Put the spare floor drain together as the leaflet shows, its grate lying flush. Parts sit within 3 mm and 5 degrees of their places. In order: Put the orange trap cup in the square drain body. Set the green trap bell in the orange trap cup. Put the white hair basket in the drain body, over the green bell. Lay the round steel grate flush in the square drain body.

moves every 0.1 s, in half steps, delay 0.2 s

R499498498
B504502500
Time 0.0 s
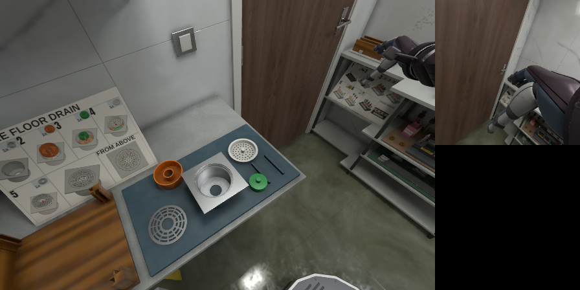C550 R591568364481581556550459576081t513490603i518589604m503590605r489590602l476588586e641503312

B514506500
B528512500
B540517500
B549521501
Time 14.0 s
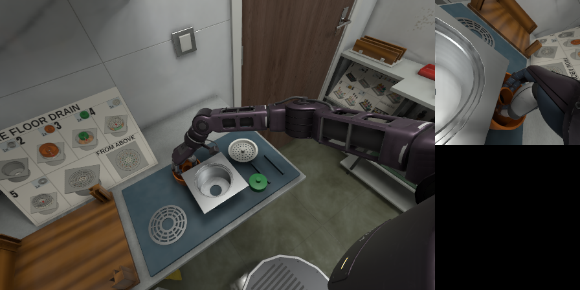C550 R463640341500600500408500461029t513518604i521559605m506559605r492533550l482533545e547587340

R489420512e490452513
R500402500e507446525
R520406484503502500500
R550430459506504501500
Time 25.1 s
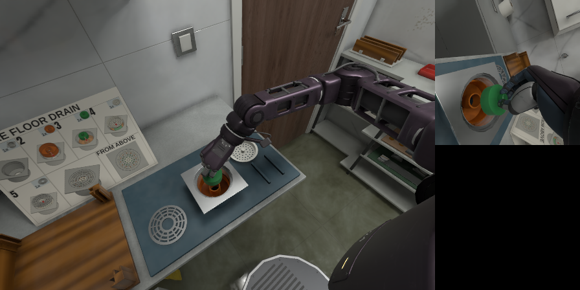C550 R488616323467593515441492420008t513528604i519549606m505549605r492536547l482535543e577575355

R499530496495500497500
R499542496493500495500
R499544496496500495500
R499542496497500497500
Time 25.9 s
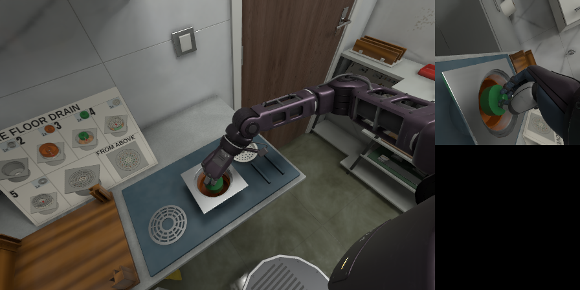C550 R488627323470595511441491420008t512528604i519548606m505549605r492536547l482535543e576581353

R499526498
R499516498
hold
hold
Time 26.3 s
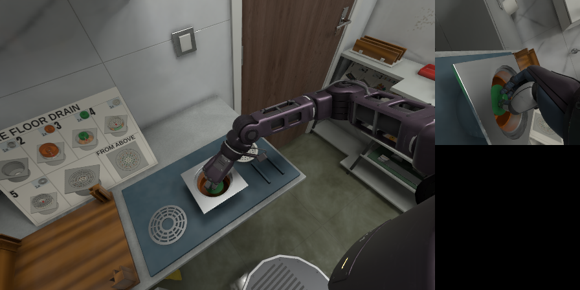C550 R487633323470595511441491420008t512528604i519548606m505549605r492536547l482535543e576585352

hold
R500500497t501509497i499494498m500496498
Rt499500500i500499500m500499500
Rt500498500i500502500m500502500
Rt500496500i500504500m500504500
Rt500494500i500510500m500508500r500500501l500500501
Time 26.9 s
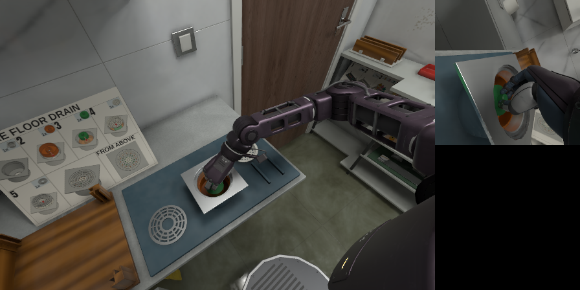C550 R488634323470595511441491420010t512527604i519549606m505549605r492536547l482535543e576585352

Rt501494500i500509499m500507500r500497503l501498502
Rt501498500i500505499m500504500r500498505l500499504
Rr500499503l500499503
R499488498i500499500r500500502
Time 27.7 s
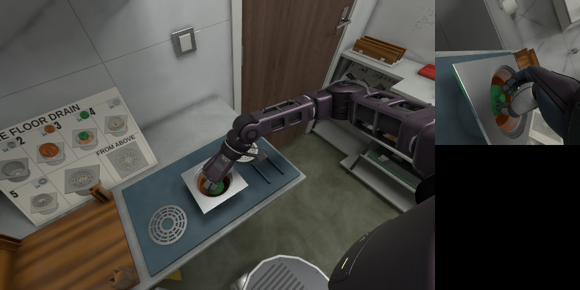C550 R487631323470595511441491420024t513521604i520557605m505557605r492534552l482533547e576584352

R543458563504520502500l501500501e563464513
R556486581505526503500r500499501e579476508
R562500589505528503500
R562508589505528503500
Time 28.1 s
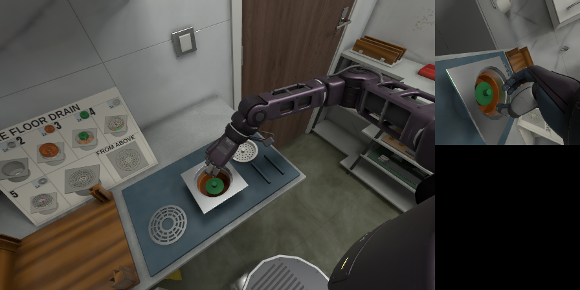C550 R492619330471594515435492424026t513520604i520559605m505559605r492534555l482533549e583576355

R559516588504528502500
R554532582504524502500
R547548570504518502500
R538556556504514502500
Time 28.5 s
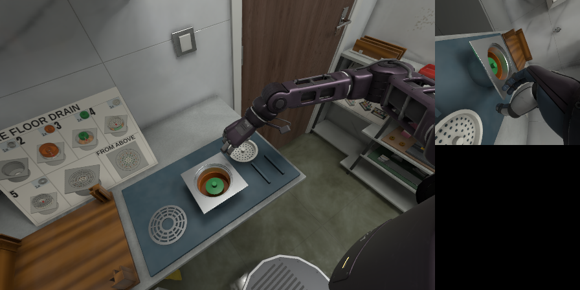C550 R506621350472593524421492439026t513520604i520559605m505559605r492534556l482533550e601575354

R527554540
R515540521
R505520506
hold
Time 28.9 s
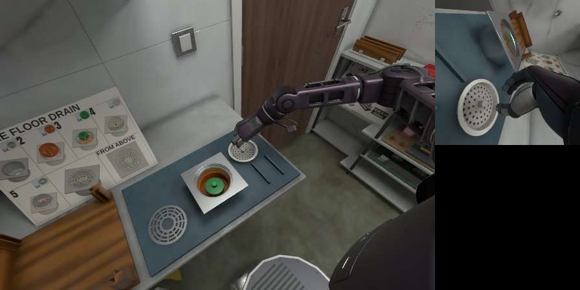C550 R513632361473592527416492446026t513520604i520559605m505559605r492534556l482533550e606578352

hold
hold
hold
R499518498500502500500
R499538498
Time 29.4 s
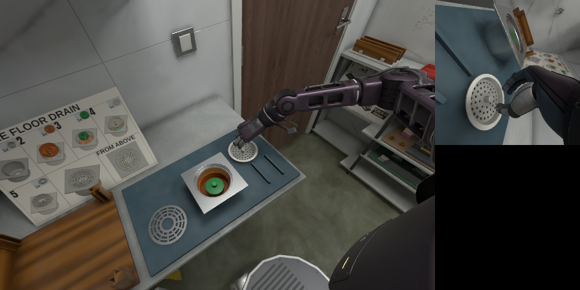C550 R513633361473592528417492445026t513520604i520559605m505559605r492534556l482533550e606579352

R497548497
R499542498
R499526498
hold
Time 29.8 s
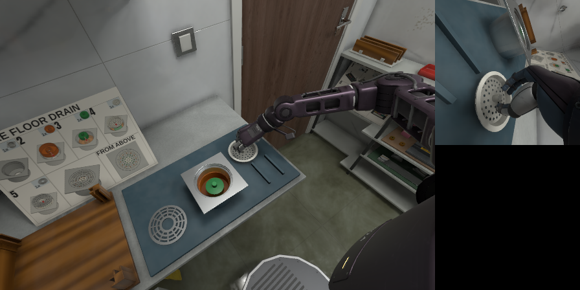C550 R513641361474592528416492446026t513520604i520559605m505559605r492534556l482533550e605582351

hold
Rt500505500i500496500m500495500
hold
Rt500505500m500495500
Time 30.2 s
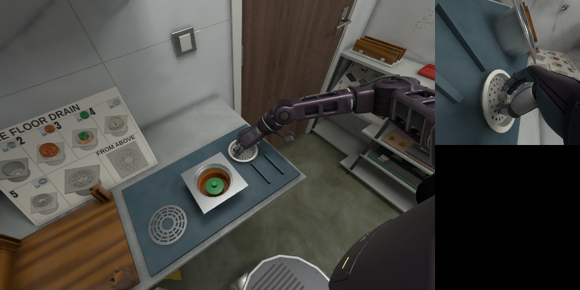C550 R513642362474592528416492446026t513520604i520559605m505559605r492534556l482533550e604583351

Rt500504500i500496500m500495500
Rt500504500i500496500m500495500
Rt500504500m500495500
Rt500504500i500496500m500495500
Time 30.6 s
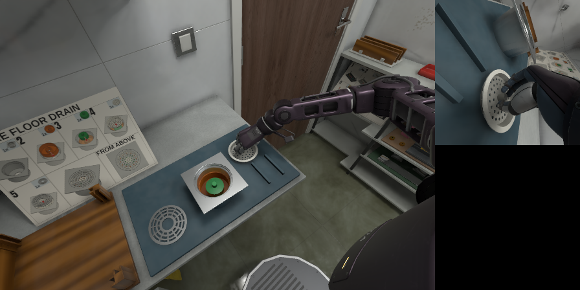C550 R513642362474592528416492446015t513526605i520554605m505553605r492534556l482533550e604583351

Ri500496500m500495500
Rt500500499i500496500m500500499
Rt500505498i500499499m500497498
Rt501513496i499497498m500495497r500500498l500500499
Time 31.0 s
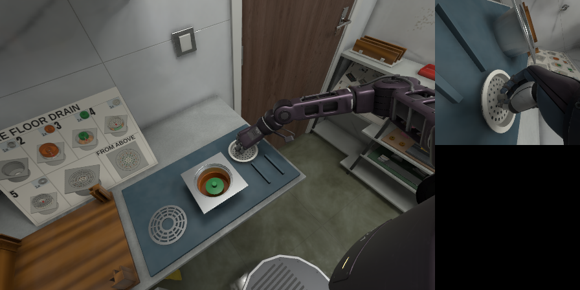C550 R513642361474592528416492446009t513528605i520550605m505549606r492534556l482533550e604583351

Rt501518494i499495498m500492497l500500498
Rt501513496m500494498r500500497
Rm500493497l500500498
Rr500500498l501500498
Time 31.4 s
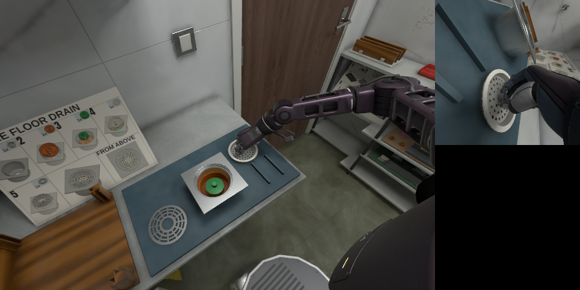C550 R513642362474592528416492446007t513530604i520551605m505549606r492534554l482533548e604583351

Rt501512496r500500498
Ri499494498r500500498l500500498
Rt501513495m499492496r500500498l500500498
R499488496i499493497r500500498
R499470496t501514495r500500498l500500498e505480506
R496446495r500501498
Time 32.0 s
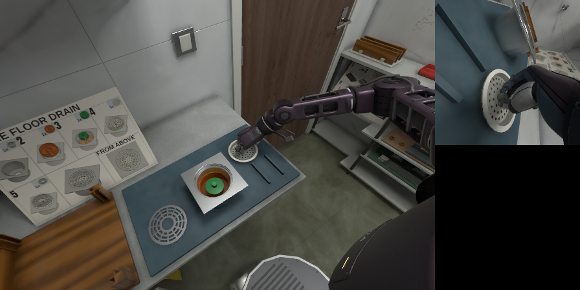C550 R513642362474592528416492446007t513530604i520550605m506549605r492534550l482533545e604583351

R494422489t501515495l500501499
R484410477500494500500
R472410456499490498500i498493498r499501499
R456430433499484498500t501516494m499492496l500501499
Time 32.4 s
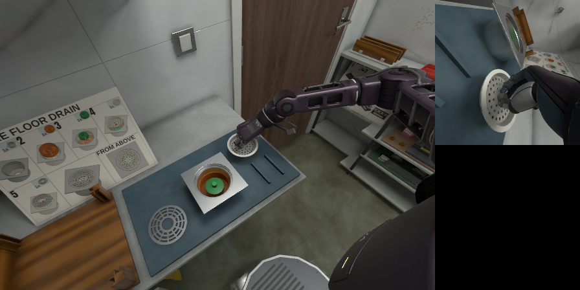C550 R512631360474592528416492446006t513530604i520550605m505548605r492534548l482534544e606578352

R444454416500480500500
R440480407500478500500i498492497r500501499e438500509
R437496404500478500500i499491497e431504507
R440506407500478500500
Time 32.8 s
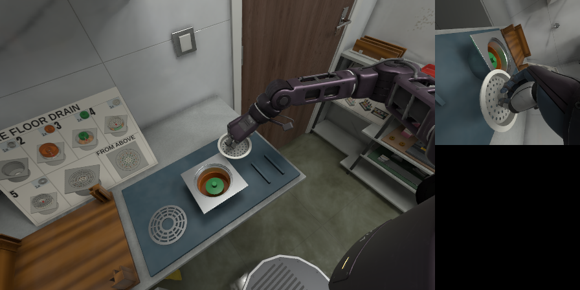C550 R503619348471592525423492437006t513531604i520550605m504548605r491535547l482535543e600574354

R442510410500478500500
R448508421498482501500
R459506438498486501500
R474504459500490500500
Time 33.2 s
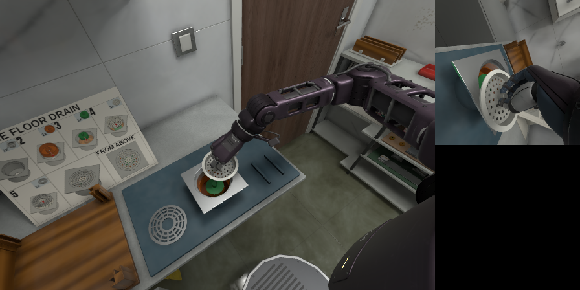C550 R492620330468593520433493426006t513531604i521550605m504548605r492536547l482535543e586576355

R488502479
hold
hold
R500502500497500497500
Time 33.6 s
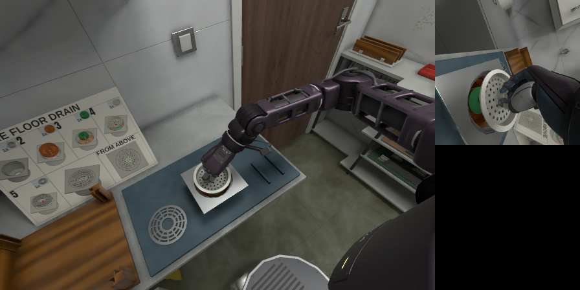C550 R487621323467593518437492423006t513531604i521550605m504548605r492536547l482535543e578578354

R499506498495500494500
R499508498494500492500
R499510498494500492500
R500514500495500494500
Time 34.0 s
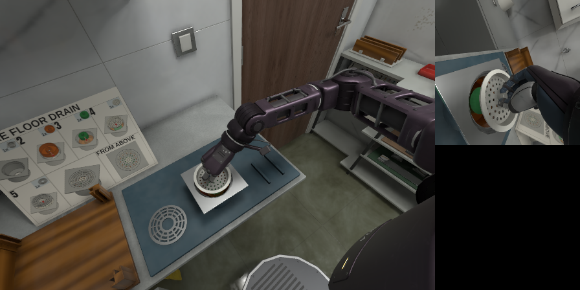C550 R487621323469594516437492423006t513531604i521550605m504548605r492536547l482535543e577578354

R500516500498500494500
R500520497
R499522496i497491496m501493497
R499524498
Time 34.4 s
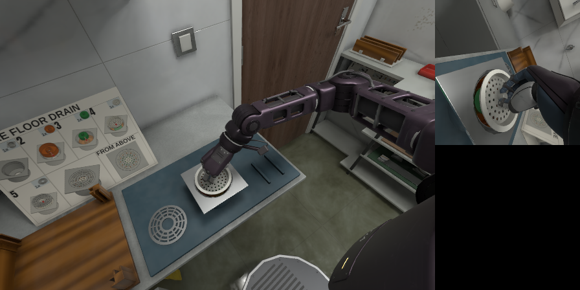C550 R487624324473595513436493423006t513531604i521550605m504548605r492536547l482535543e576579354

R499520498
R500512497
hold
R500500497
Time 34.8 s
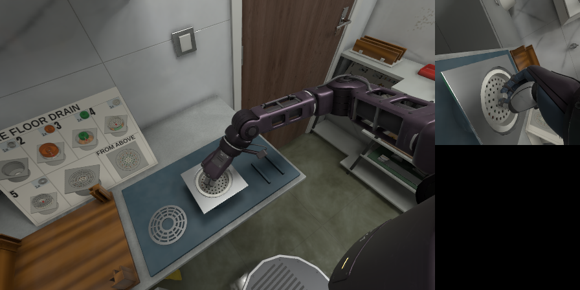C550 R487629324473596513436493423006t513530604i519550605m506548605r492536547l482535543e576582353

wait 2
Rt501508498i499495499m499497499
Rt500499500i500499500m500499500
Rt500498500i500502500m500502500
Rt500496500i500504500m501504500
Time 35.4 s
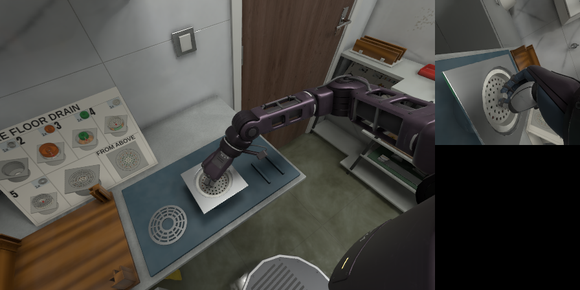C550 R487629324474596513436493423007t513530604i519551605m505548605r492536547l482535543e576582353

Rt500493500i500507500m500509500r500500501l500500501
Rt499493500i500508500m500510500r500497503l500498504
Ri500503500m500506500r500498505l500499503
Rt500498500m500501500r500499503l501498505
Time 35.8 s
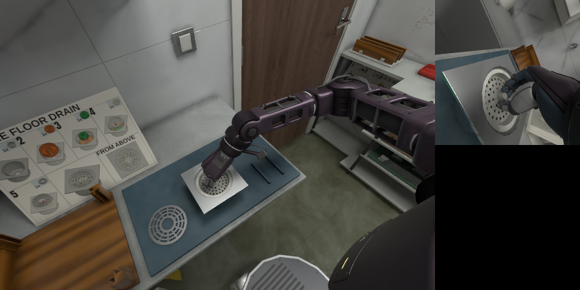C550 R487629324474596513436493423018t513525605i519556605m506554605r492536547l482535543e576582353

R499488498i500498500r500500502
R499468498r500501503l501499503
R500450497
R499442496r500501503l500500501
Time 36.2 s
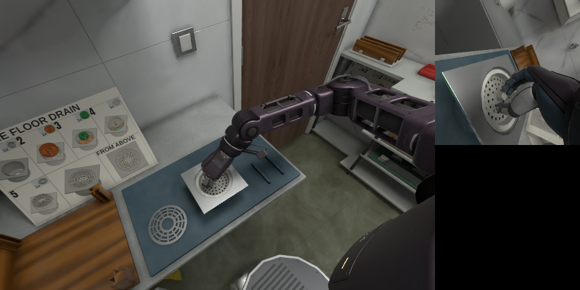C550 R487628324474596513436493423024t513521605i519558605m506557605r492534552l482533548e576582353

R500454497r500500502l500500501
hold
hold
hold
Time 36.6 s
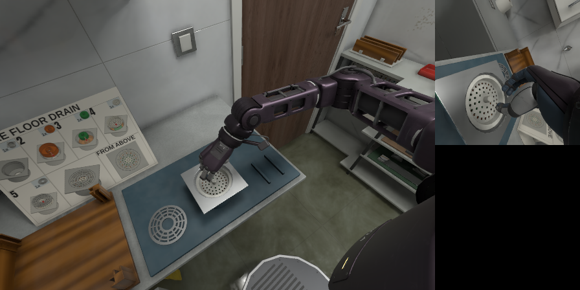C550 R488618324473595513436493423023t513521605i519557605m506557605r492534555l482532550e576577354

hold
R499498496
Rt499499500i500502501
Rt499493501i499509502m499493495
R499500498t499481501i497521501m498484481
Rt500473500i497527499m499482468
Rt501475498i496523497m501489466
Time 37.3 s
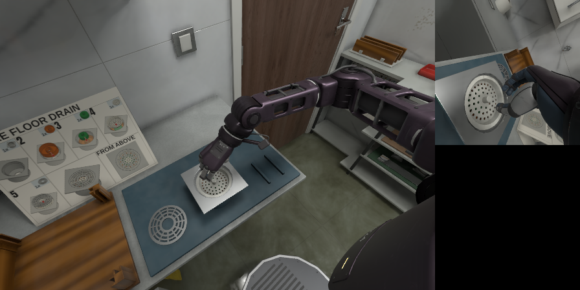C550 R488618324474596513436493423025t512520605i519560606m506556605r492534555l482532550e576576354

Rt501484497i496513497m501495476
Rm500498490
Ri498501499m500499495
hold
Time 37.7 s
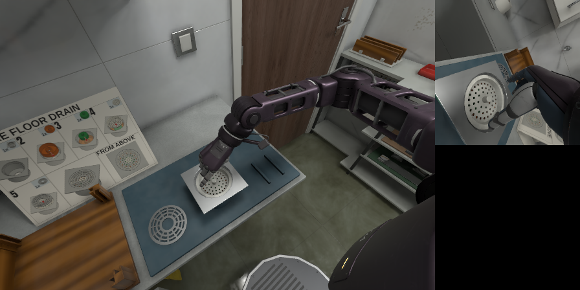C550 R487618324474596513436493423058t513492604i515588605m505538567r492534555l482532550e576576354

R495500494497504500500t500508500i499492500e496494501
R483500488495510497500t500514496i499485492
R469500481491518495500t500516489i500483488
R456502474488526492500t500512492i500491495
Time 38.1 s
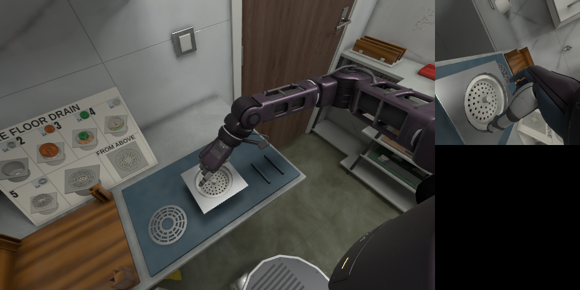C550 R487618324474596513436493424058t513491603i513587604m505537563r492534555l482532550e575576354

R446504469484530490500t500506499i501496501m500500499r500500499l500500499
R442504467483534488500t500502496i500500497m500499500r500500501l500501500
R442504467484534490500t500502498i501497497m500500499r500499500
R442504467484534490500t500507497i501493496m500500498r500500498l500501499
